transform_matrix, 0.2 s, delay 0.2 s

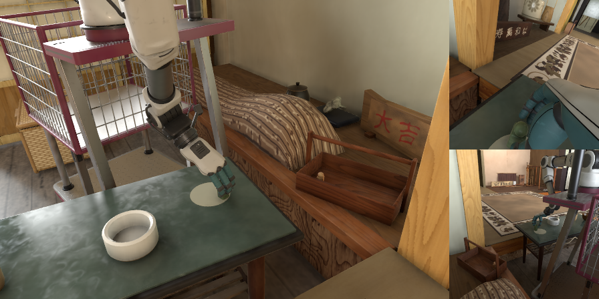R 619 -68 517, 3 28 -96, 100 -8 0, 38, tips 15 20 125, 21 73 125, 4 72 125, -12 73 122. Camera 1154 -532 1002, -65 59 -48, 69 72 -6
matrix: 0.078 0.997 0.026 0.619 0.955 -0.082 0.284 -0.068 0.285 0.003 -0.958 0.517; gripper: 0.038; thumb: 0.015 0.020 0.125; index: 0.021 0.073 0.125; middle: 0.004 0.072 0.125; ring: -0.012 0.073 0.122

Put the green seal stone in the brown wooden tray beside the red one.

matrix: 0.079 0.996 0.029 0.619 0.956 -0.084 0.282 -0.064 0.283 0.006 -0.959 0.504; gripper: 0.025; thumb: 0.015 0.027 0.125; index: 0.021 0.066 0.125; middle: 0.004 0.064 0.125; ring: -0.012 0.063 0.122
